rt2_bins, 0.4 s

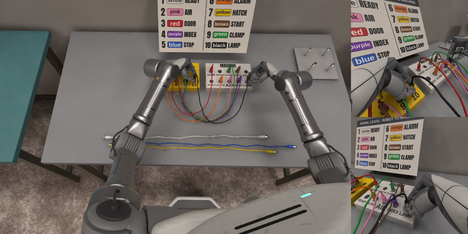R 725 -217 69, 1 59 -81, 100 0 1, 1, tips 16 38 134, 17 61 136, 7 49 68, -11 47 60. L 726 42 68, -18 -55 -82, -95 33 -1, 0, tips 17 -39 135, 17 -62 136, 7 -48 67, -11 -46 60. Base. Camera 107 113 1040, 40 1 -92, 2 -100 0

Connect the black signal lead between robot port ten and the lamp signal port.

0 128 128 124 128 128 128 255 128 128 128 128 128 128 128 128 128 128 128 128 128 128 124 128 128 128 255 128 128 128 128 128 128 128 128 128 128 128 128 128 128 128
